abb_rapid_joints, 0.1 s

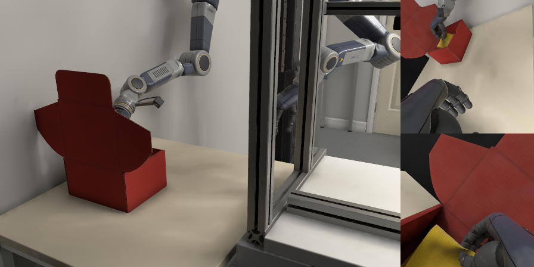R joints -3 31 14 50 34 -28 -49, 692 -187 114, 38 8 -92, 90 20 39, 0, tips 16 42 122, 20 57 125, 4 57 124, -12 53 122, -28 55 109. L joints -74 -40 57 114 49 -55 -29, 345 173 143, 0 0 -100, -67 74 0, 39, tips 14 -20 124, 21 -74 125, 4 -74 125, -13 -74 122, -28 -77 109. Torso joints 742. Base. Camera 1452 559 549, -81 -49 -34, -51 86 -3
T_ROB_R: MoveAbsJ [-2.9,30.8,14.2,49.8,34.0,-27.6,-48.8], vmax, fine, tool0;
T_ROB_R: g_MoveTo 0.4;
T_ROB_R: Set_thumb [15.9,41.6,122.2];
T_ROB_R: Set_index [20.5,57.2,124.6];
T_ROB_R: Set_middle [4.0,56.8,124.3];
T_ROB_R: Set_ring [-12.1,53.3,121.9];
T_ROB_R: Set_little [-27.7,55.3,109.0];
T_ROB_L: MoveAbsJ [-74.4,-40.3,56.5,113.6,49.4,-55.4,-28.7], vmax, fine, tool0;
T_ROB_L: g_MoveTo 39.1;
T_ROB_L: Set_thumb [14.4,-19.8,124.3];
T_ROB_L: Set_index [21.4,-73.8,125.4];
T_ROB_L: Set_middle [3.8,-74.0,125.4];
T_ROB_L: Set_ring [-12.8,-74.3,122.0];
T_ROB_L: Set_little [-27.5,-76.9,109.4];
Set_torso [741.9];
Set_base [0.0,0.0,0.0];

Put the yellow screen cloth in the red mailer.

T_ROB_R: MoveAbsJ [-2.1,32.3,13.4,45.6,38.4,-24.7,-53.2], vmax, fine, tool0;
T_ROB_R: g_MoveTo 0.0;
T_ROB_R: Set_thumb [16.1,47.0,120.4];
T_ROB_R: Set_index [21.0,52.8,123.4];
T_ROB_R: Set_middle [4.2,55.6,124.1];
T_ROB_R: Set_ring [-12.1,54.0,121.9];
T_ROB_R: Set_little [-27.6,56.1,109.0];
T_ROB_L: g_MoveTo 39.2;
T_ROB_L: Set_thumb [14.6,-19.5,124.3];
T_ROB_L: Set_index [21.4,-73.3,125.4];
T_ROB_L: Set_middle [3.8,-73.6,125.3];
T_ROB_L: Set_ring [-12.7,-73.9,122.0];
T_ROB_L: Set_little [-27.8,-76.8,109.3];
Set_base [-0.2,0.0,0.0];
